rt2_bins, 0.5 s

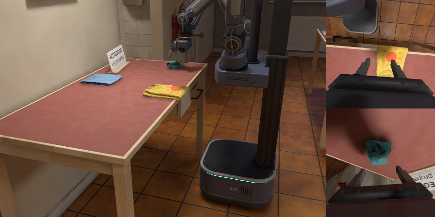R 490 -133 895, 51 -34 -79, 56 83 0, 90. L 297 309 962, 0 0 -100, 0 100 0, 60. Base. Camera -140 1847 1364, 32 -87 -38, -94 -34 -2

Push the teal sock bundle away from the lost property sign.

0 137 112 136 161 176 133 16 128 128 128 128 128 128 116 128 128 128
